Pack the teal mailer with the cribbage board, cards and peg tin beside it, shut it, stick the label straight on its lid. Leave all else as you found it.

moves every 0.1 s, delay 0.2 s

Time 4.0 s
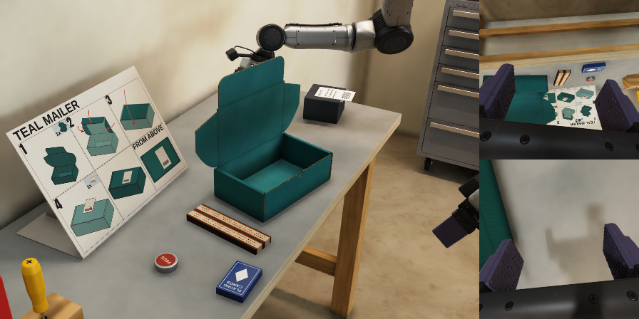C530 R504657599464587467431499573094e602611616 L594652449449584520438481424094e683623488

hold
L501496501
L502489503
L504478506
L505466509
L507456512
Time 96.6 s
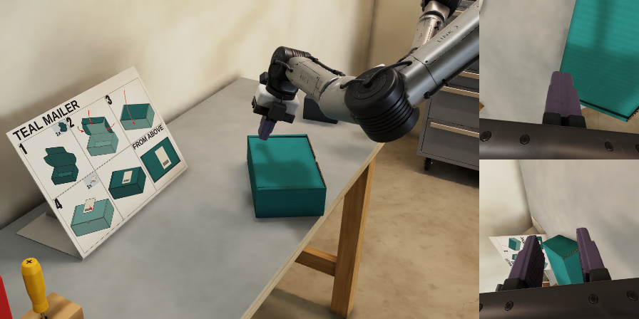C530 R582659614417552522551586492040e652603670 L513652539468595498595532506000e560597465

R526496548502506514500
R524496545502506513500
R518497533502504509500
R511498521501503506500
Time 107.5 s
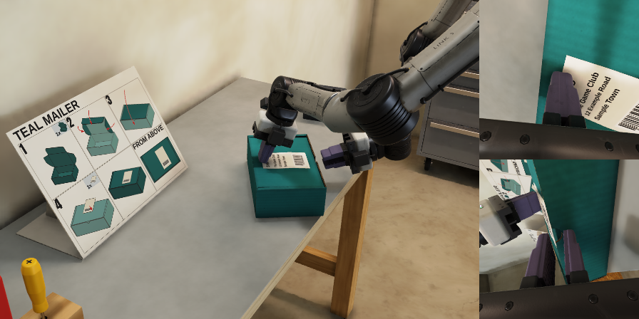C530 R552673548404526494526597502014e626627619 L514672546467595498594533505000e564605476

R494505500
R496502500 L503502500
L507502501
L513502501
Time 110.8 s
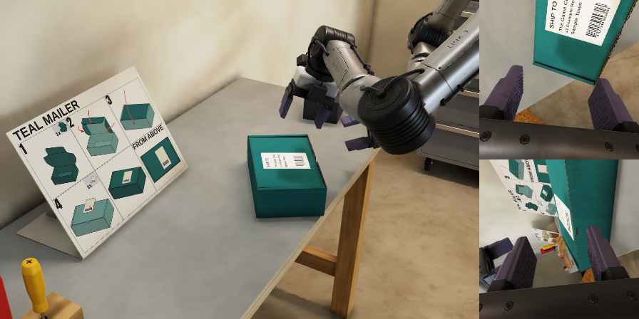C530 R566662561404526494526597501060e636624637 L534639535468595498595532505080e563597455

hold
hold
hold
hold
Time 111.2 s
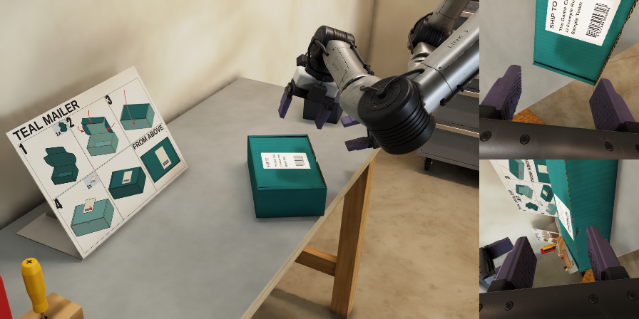C530 R566662561404526494526597501060e636624637 L534639535468595498594532505080e563597455

hold
hold
hold
hold
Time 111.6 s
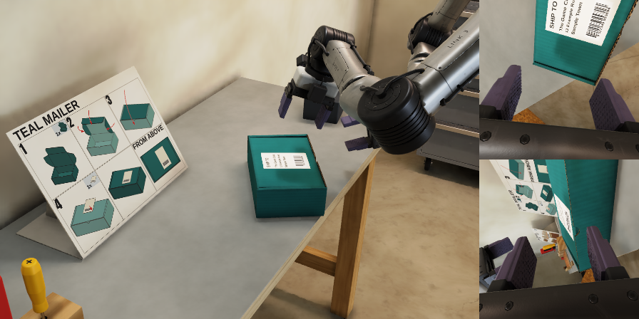C530 R566662561404526494526597501060e636624637 L534639535468595498594532505080e563597455

done
